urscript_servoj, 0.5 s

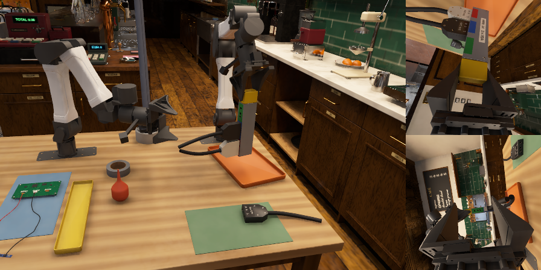R joints 55 -2 150 -59 90 -91, 345 33 203, 57 82 3, 4 1 -100, 75. L joints 8 -18 88 79 98 14, 297 280 262, 52 7 -85, -15 99 -1, 50. Camera 1143 -135 565, -86 28 -43, 29 96 4
servoj([0.9640, -0.0383, 2.6128, -1.0343, 1.5729, -1.5959]) # right
rq_move(0) # right
servoj([0.1391, -0.3101, 1.5422, 1.3763, 1.7122, 0.2494]) # left
rq_move(86) # left

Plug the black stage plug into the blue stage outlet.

servoj([0.9364, -0.0916, 2.6456, -1.0048, 1.5412, -1.5939]) # right
servoj([-0.0531, -0.6499, 1.8139, 1.4900, 1.5879, 0.0637]) # left
rq_move(120) # left
